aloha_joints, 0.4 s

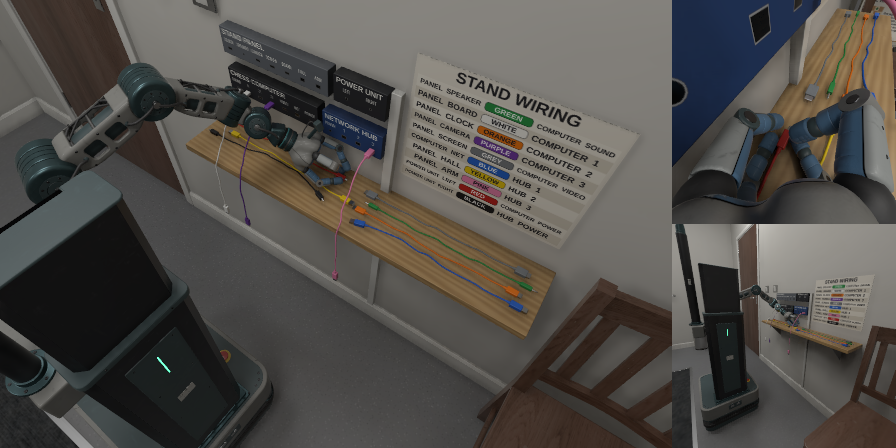R joints 45 62 60 73 37 -1 165, -198 -652 799, -75 -39 -54, 1 80 -60, 19, tips 0 -13 158, 21 0 124, 0 25 157, -25 0 157. Torso joints 492. Base. Camera -701 50 1693, 36 -49 -80, -80 -60 0
[0.789, 1.081, 1.054, 1.280, 0.641, -0.020, 2.874, 0.12, 0.000, -0.013, 0.158, 0.021, 0.000, 0.124, 0.000, 0.025, 0.157, -0.025, 0.000, 0.157, 0.492, 0.000, 0.000, 0.000]

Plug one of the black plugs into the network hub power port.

[0.791, 1.080, 1.061, 1.279, 0.640, -0.022, 2.874, 0.00, 0.000, -0.014, 0.157, 0.021, 0.000, 0.125, 0.000, 0.013, 0.153, -0.021, 0.001, 0.158, 0.492, 0.000, 0.000, 0.000]
